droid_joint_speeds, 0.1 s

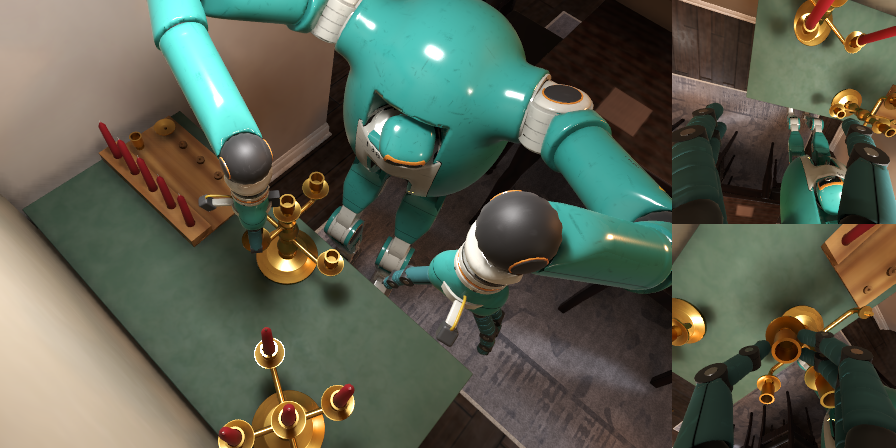R joints 125 58 -103 103 -68 73 23, 463 -129 255, 0 -1 -100, -75 -66 1, 30, tips 0 -24 146, 12 23 147, -12 23 147. L joints 114 63 -61 84 -73 114 -37, 489 208 441, 0 0 -100, 0 -100 0, 126, tips 0 75 145, 12 -74 147, -12 -74 147. Torso joints 457. Base. Camera 746 138 1014, -44 -17 -88, -52 85 10

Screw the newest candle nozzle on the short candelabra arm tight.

[-0.24, 0.04, 0.31, -0.01, -0.14, 0.16, -1.99, 0.76, 0.000, 0.000, 0.000, 0.000, 0.000, 0.000, 0.000, 0.000, 0.000, 0.00, -0.01, 0.00, -0.01, -0.01, 0.00, 0.00, 0.00, 0.000, 0.000, 0.000, 0.000, 0.000, 0.000, 0.000, 0.000, 0.000, 0.000, 0.000, 0.000, 0.00]
